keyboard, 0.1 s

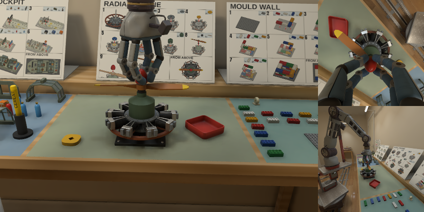R -39 195 624, 0 100 1, -72 0 -69, 6, tips 19 -12 146, 18 11 146, -18 11 146, -18 -11 146. Base. Camera 355, 1 40 92, 100 -2 0

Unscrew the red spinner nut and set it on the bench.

> e11 z12 ring 0 -1 0
